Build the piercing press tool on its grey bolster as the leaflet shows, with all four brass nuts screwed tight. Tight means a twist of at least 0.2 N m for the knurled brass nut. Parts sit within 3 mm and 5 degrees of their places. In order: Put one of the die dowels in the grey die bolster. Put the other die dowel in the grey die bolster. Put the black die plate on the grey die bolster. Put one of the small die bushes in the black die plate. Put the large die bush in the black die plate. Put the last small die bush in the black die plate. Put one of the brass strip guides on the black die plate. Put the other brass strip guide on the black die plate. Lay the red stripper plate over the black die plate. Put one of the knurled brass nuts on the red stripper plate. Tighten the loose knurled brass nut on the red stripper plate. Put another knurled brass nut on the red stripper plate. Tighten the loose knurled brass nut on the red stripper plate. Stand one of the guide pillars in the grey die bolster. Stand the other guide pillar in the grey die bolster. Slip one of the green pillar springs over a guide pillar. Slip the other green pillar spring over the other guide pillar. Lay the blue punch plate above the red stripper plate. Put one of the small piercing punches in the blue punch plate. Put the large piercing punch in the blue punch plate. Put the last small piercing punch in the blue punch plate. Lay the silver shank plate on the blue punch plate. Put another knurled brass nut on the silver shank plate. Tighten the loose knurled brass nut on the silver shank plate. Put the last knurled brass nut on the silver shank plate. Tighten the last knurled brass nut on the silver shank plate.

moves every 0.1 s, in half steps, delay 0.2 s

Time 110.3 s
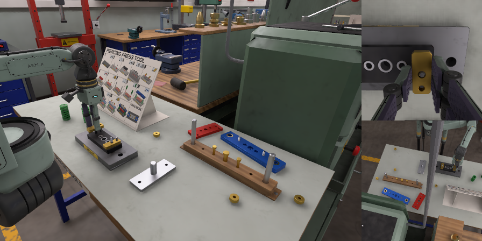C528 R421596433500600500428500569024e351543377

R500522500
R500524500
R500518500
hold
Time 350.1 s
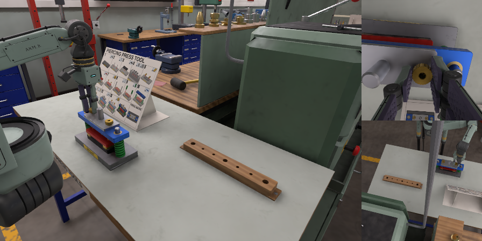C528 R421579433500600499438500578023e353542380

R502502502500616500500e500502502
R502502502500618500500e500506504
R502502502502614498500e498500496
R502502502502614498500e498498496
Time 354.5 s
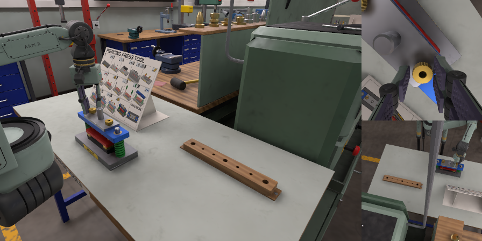C528 R421579434500600500404500473031e354537377

R500500500500392500500e500496496
R500500500500392498500e498504500
R500500500500388500500e500500500
R500500500500388500500e500498500
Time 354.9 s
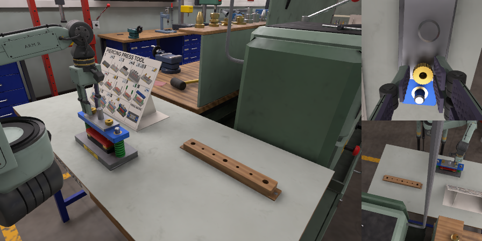C528 R422579434500600500455500411031e354536377

R500500500500396500500e500500500
R500500500500438500500
R500500500500478500500
hold
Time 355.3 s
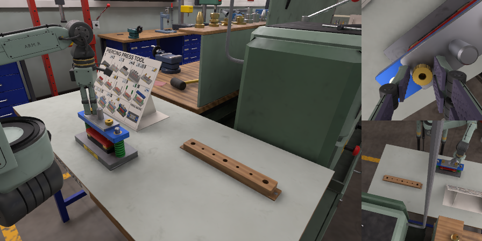C528 R422579434500600500530500405031e354536377

R500500500
R500500500500500500469
hold
hold
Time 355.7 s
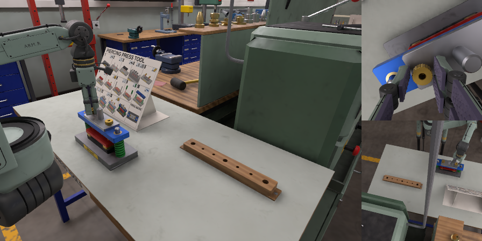C528 R422579434500600500534500406030e354536376

hold
hold
hold
R502500502500508500500
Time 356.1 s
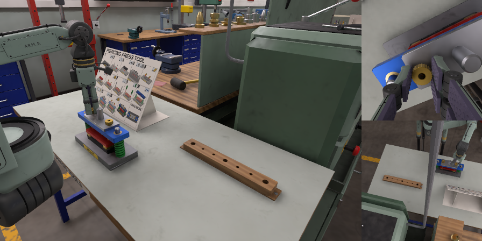C528 R421579433500600500534500406024e354536376

R502500500500548500500
R500500500500588500500
R500500500500606498500e496530514
R500500502500612498500e498514506
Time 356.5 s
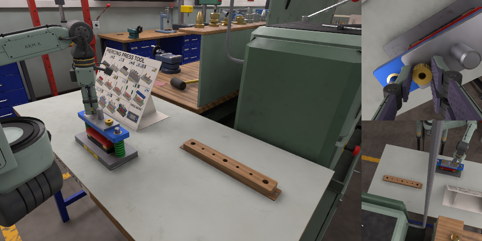C528 R421579433500600500511500401024e353540379

R502500502500608500500e500496498
R502500502502608500500e500504502
R500500502502612500500e500500500
R500500502500610500500e500500500
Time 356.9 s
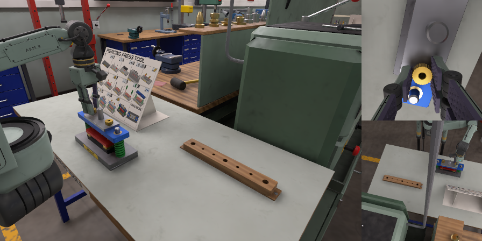C528 R422579433500600500434500425024e353542380

R500500502500610500500e500498498
R500500502502608500500e500504502
R500500502502610500500e498502500
R500500502500608500500e500494496
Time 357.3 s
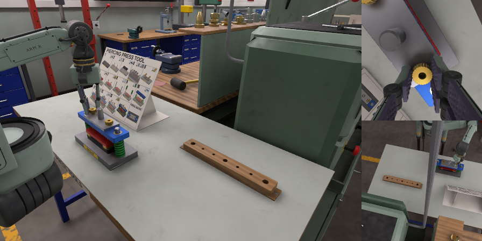C528 R422579433500600500400500500024e353542380

R500500502500610500500e500500500
R500500502502610500500e500502500
R500500502502608500500e500500500
R500500502502610500500e500494496
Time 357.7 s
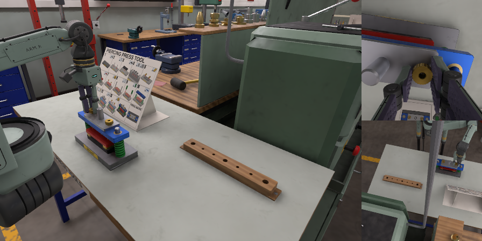C528 R422579433500600500432500573023e353542380

R500500502502610500500e500504502
R500500502502612500500e500500500
R500500502502612500500e500500500
R500500502502612500500e500496498
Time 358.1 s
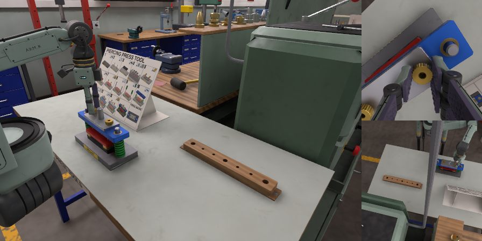C528 R421579433500600500508500600023e353542380

R502500502502610500500e500504502
R502500502500610500500e500500500
R502500502500610500500e500494496
R502500502500610498500e498500498
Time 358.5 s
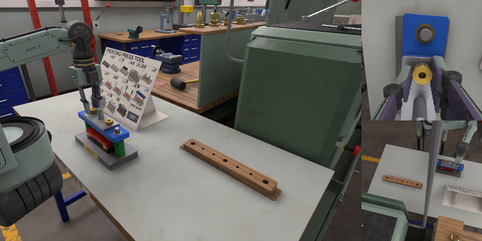C528 R421579433500600500579500561023e353542380

R502500500500610498500e498502500
R502500500502610500500e498506502
R502500500502610500500e498524510
R502500500500602500500e500536518
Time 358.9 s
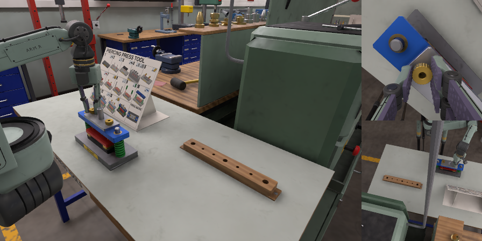C528 R421579433500600500598500482023e353542380

R502500500500564500500
R502500500500522500500
hold
hold
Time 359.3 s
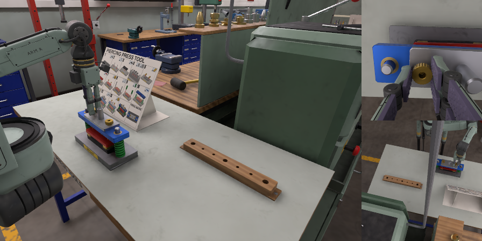C528 R421579434500600500571500430023e353548382

R502500500500500500510
R502500500500500500507
hold
R500500500500498500500
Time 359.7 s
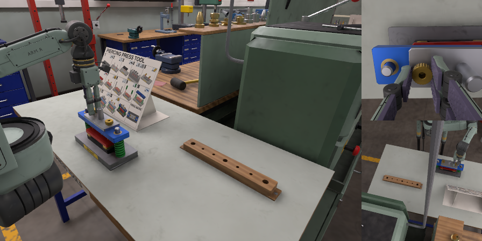C528 R422579434500600500571500429028e353548383

R500500500500474500500e498488492
R500500500500430500500e500468484
R500500500500400500500
R500500500500392500500e501456476
